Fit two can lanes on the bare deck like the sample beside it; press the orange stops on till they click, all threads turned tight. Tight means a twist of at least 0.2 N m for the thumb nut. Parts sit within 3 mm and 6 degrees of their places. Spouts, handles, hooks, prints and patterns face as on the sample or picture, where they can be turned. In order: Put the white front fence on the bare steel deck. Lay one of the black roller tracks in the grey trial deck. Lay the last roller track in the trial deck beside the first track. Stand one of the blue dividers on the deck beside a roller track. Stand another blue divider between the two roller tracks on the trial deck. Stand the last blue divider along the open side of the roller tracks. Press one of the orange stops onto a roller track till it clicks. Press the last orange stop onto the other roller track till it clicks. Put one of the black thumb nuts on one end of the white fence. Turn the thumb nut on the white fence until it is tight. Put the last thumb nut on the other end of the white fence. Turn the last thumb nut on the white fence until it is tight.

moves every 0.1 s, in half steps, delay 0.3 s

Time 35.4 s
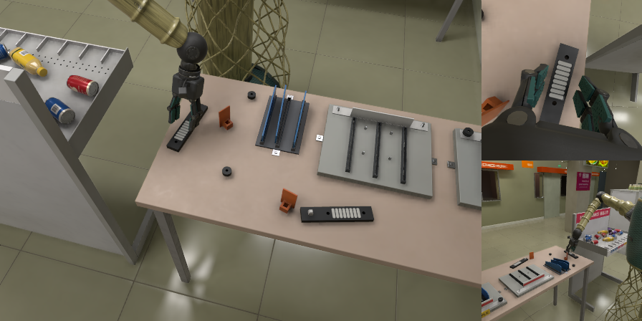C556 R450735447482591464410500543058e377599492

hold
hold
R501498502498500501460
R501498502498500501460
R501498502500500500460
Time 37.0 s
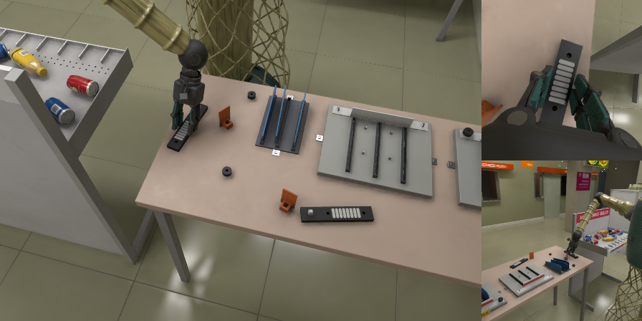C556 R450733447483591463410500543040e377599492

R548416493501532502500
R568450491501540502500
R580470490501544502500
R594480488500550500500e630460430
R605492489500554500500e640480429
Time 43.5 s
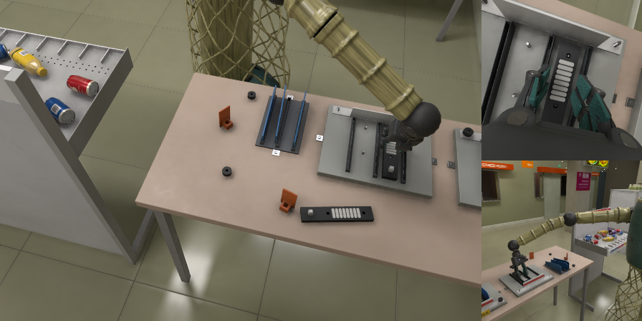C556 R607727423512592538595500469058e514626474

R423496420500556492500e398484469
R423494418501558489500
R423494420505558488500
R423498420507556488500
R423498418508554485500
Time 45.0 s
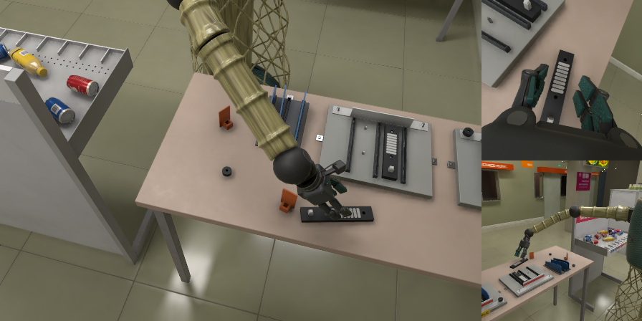C556 R557726372561579501501500400057e463627461

hold
R502498501
hold
hold
hold
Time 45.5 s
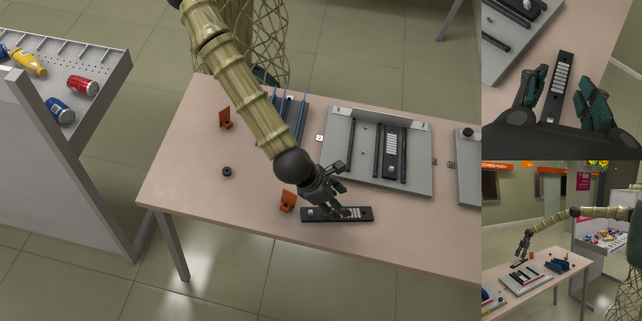C556 R557726372561579501501500400057e463627461

R517518501
R532536501
R528546503
R515544500
R504532501499502498500
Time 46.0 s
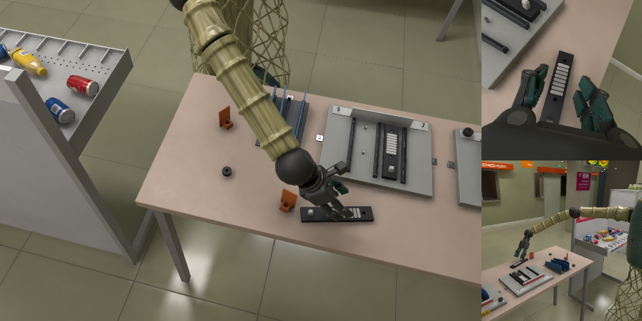C556 R561730372561579501501500400057e468631462

R502516501
R500506500
hold
R501498502
R499498502500500500460
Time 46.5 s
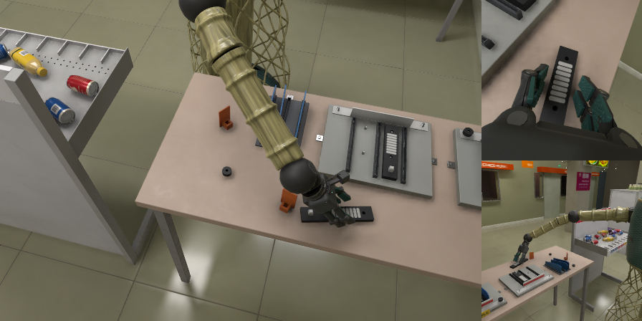C556 R563738371562579500500500400057e472637463

R498498501500500500460
R500500500500500500460
R502500501500500500490
R502500501500500500490
R501500502500500500490
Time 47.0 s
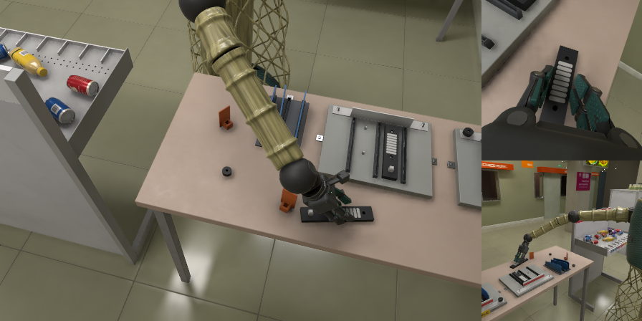C556 R562737371562578500500500400040e471637463

R501500502
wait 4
R501470502
R505442509500496500500
R517430537501474502500
R533438572501452502500e501472498
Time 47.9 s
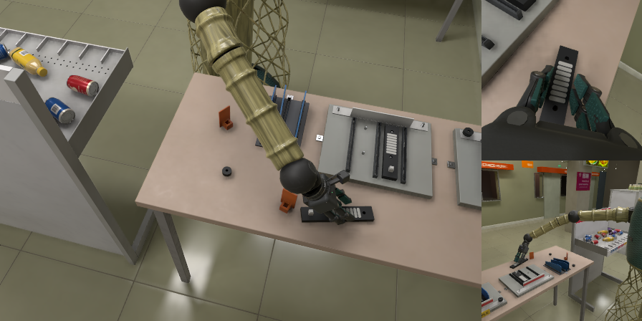C556 R563736372562578500500500400040e470635463

R545462593500440500500e516488499
R548488603502434499500e539500506
R552500610502430499500e554512508
R552502610502430499500
R551504612502430499500
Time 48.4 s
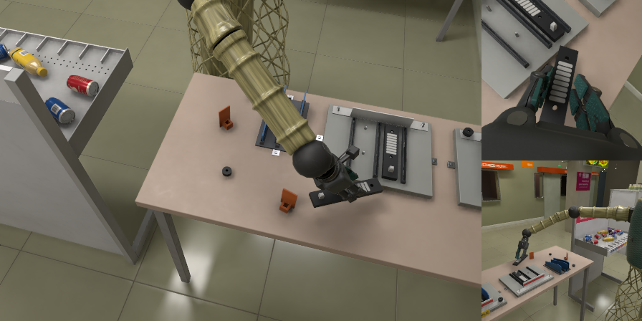C556 R570723388558579522535500406040e472627462

R550504611500430500500
R547506605501432502500
R543508594502438501500
R532516568502454501500
R518520543500472500500
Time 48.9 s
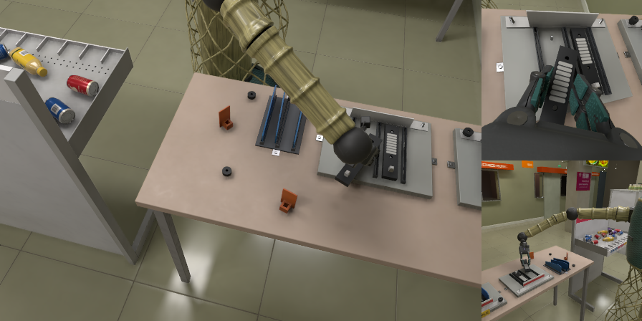C556 R583724416534578552584500446040e490629465

R507512519500488500500
hold
hold
R501500502
hold
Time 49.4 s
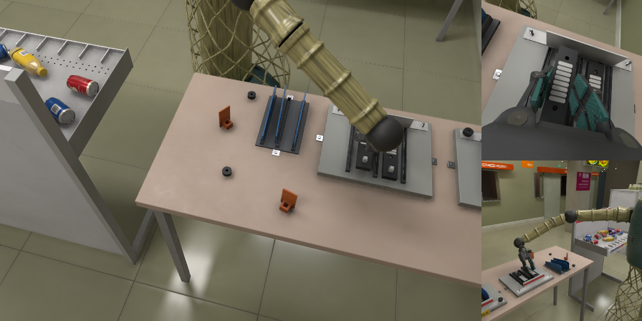C556 R589727429516578561596501473040e500632469

hold
hold
R498500501
hold
hold
hold
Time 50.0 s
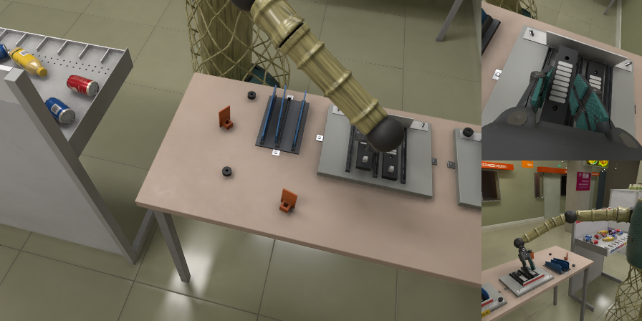C556 R589727429516578561596501473040e500632468

R500500500
R502504499
R502508499
R501510502498500501500
R501510502
R500508500
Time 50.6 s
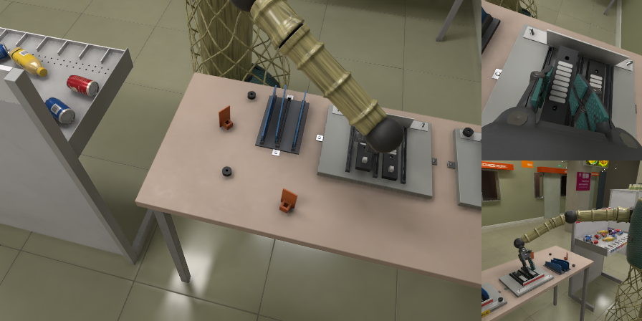C556 R589729429516578561596501473040e501633469

R500508500
R500508500
R500510500e500516500
R500510500
R500506500
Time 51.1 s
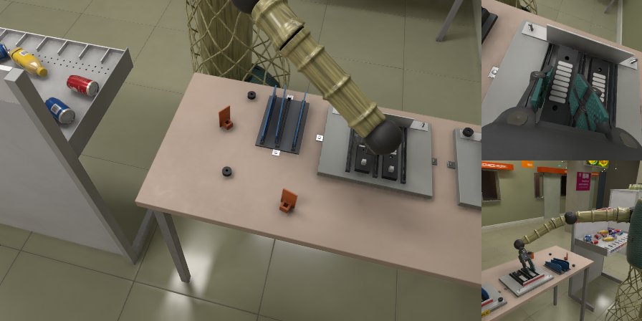C556 R589731429516578560596501473040e501634469

hold
hold
R500502500500500500510
hold
hold
R500500500
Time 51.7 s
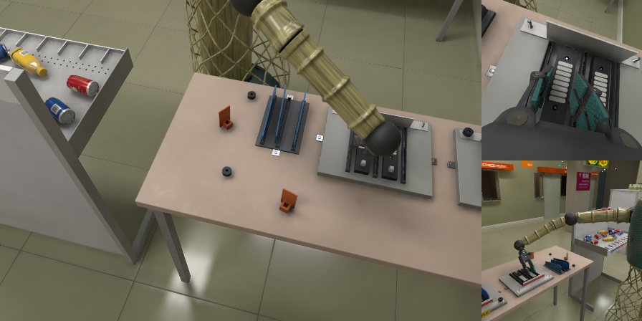C556 R589733429516578560596501473044e501636469

hold
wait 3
R498470501
R495444504498496499500
R488426510484478488500
R478440519469458478500
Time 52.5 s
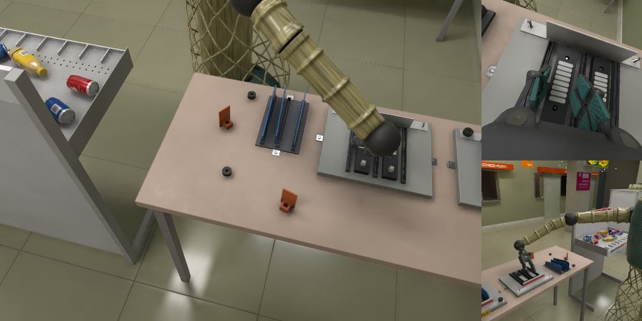C556 R589733429516578560596501473048e500635469

R474466524462446475500
R471480523460440476469e435430485
R468486526461436480500
R466486528462434484500
R467488530463434488500e465440500
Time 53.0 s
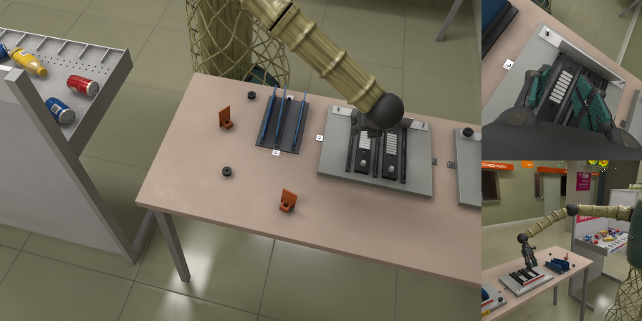C556 R584719434511590542597481514047e485613464

R466494528464432491500e465448502
R466496528466432497500e476450505
R464496527467432501500e485450506
R465496529468430505500e492450509
R467496530469430509500
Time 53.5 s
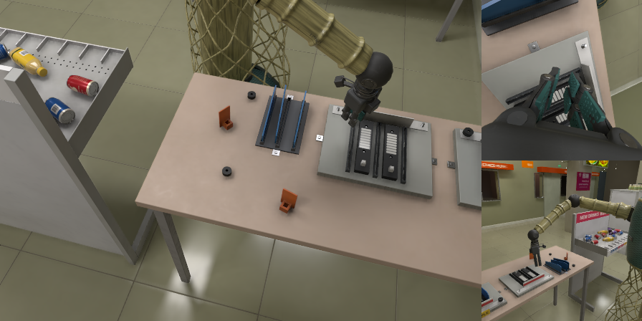C556 R575717441503599513565488575019e474597464

R467496530470430513500
R466496528469432517500e521448517
R464496527471432523500e526452518
R465496529474434526500e533454520
R465496529475434530500e546454524
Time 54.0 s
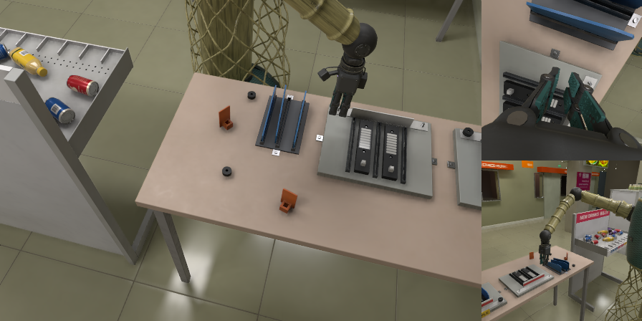C556 R566716448497599486511514598019e475583467

R466496528474436534500e556456528
R466496528475438538500e565460531
R466496528477440542500e572464534
R466494528478442546500e584470539
R465496529479444550500e592472545
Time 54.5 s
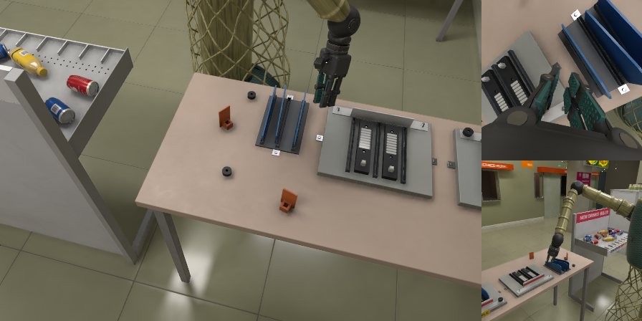C556 R556715457488588454440530574019e487571474

R466494528479450552500e597480549
R472494525481456549500e593486549
R483498515490474530500
R493500506
hold
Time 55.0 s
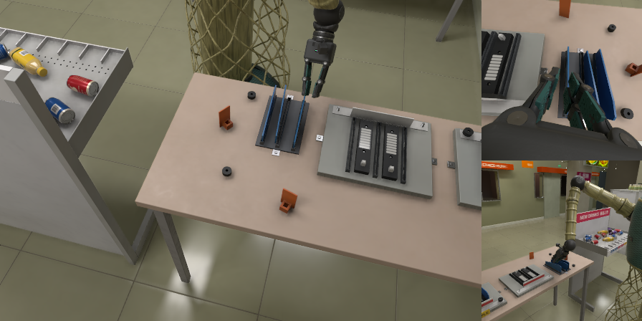C556 R548714464482572433406507533019e511564486

R500500500500502500500
R501500498500500500494
R495508481
R487520462
R485538454
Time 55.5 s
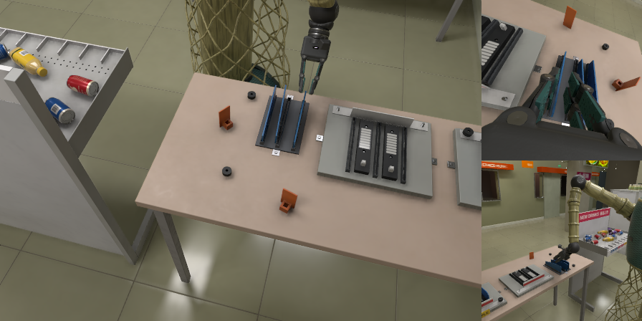C556 R546714465481568429403500526019e513564487

R487550460e497548476
R494550479498500501500e504552478
R498546494
R501532502500500500500
R501518502
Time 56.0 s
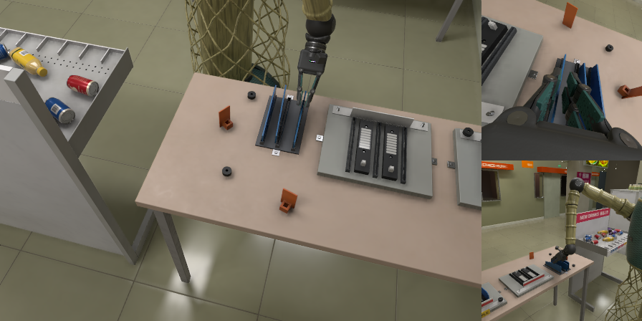C556 R543723455481568429403500526013e512573482

hold
hold
R501498502500500500486
hold
R500500500
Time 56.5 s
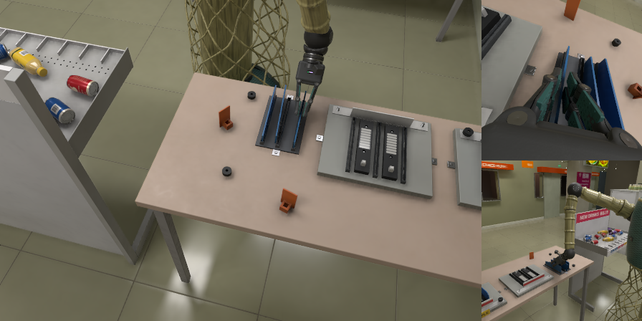C556 R543729455481568429403500526013e514577481

hold
hold
hold
R500470500
R506440498e481446514
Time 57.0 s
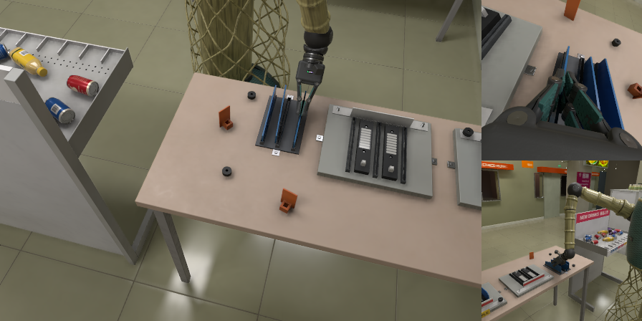C556 R543729455481568429403500526003e514577481

R524416491e479432521
R547412482e489434526
R580436467e513462525
R604466458e535498519
R617486452e548522515
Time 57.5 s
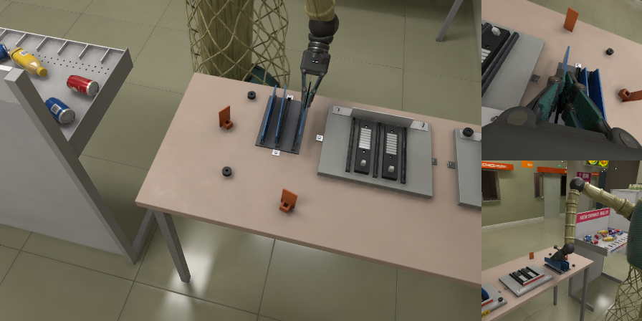C556 R548713453481568429403500526003e510564485

R617494452e549532511
R615496453e550540509
R615496453e550546509
R617496452e548550509
R617498452e551558511
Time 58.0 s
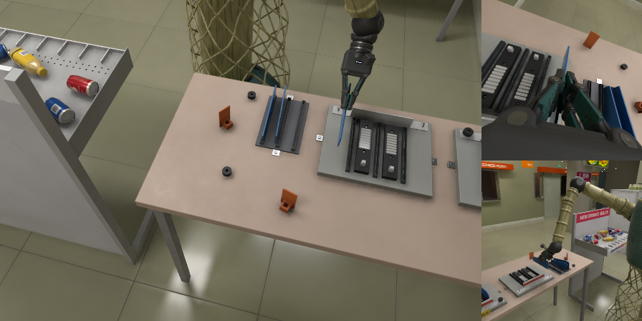C556 R581708439480568430404499527003e522569489

R615502453e553566512
R612508456e553578512
R593530463
R571552472
R539556483
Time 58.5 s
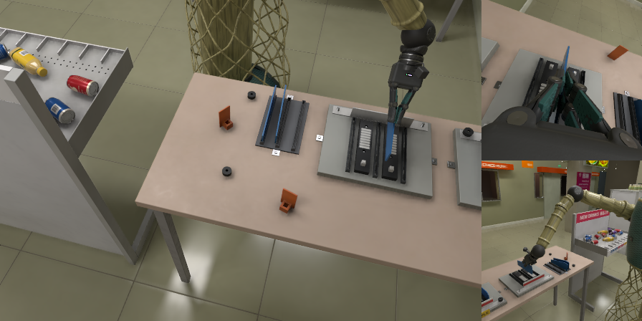C556 R612709426480568430404499527003e537587492

R511544495
R498524501
hold
hold
hold
